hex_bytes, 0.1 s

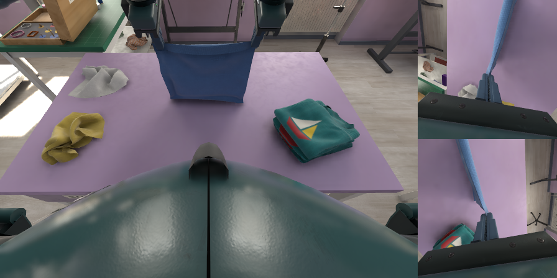R 124 240 463, -1 94 35, 0 -35 94, 2. L -131 242 458, 0 94 34, 0 34 -94, 2. Base. Head 0 57. Camera 1310, 0 84 54, 100 0 0

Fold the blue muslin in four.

80479E81081B7FF80AFF1805869808800800800FE8800800800800800
